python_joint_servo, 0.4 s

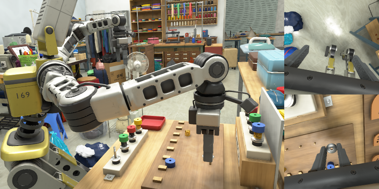R joints 69 86 -53 74 -96 104 -153, 357 -602 78, 0 0 -100, -65 -76 0, 26. L joints 135 44 -110 100 123 -97 52, 404 199 212, 0 0 -100, 0 -100 0, 110. Torso joints 284. Base. Camera 32 -1014 377, 35 89 -27, 92 -38 -6
right.servo_j([1.207, 1.499, -0.933, 1.288, -1.676, 1.823, -2.663])
right.gripper.move(0.026)
left.servo_j([2.357, 0.761, -1.925, 1.738, 2.148, -1.694, 0.913])
left.gripper.move(0.110)
torso.move(0.284)
base.move(0.000, 0.000, 0.000)

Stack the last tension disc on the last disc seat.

right.servo_j([1.244, 1.810, -1.018, 1.745, -1.452, 1.789, -2.461])
right.gripper.move(0.000)
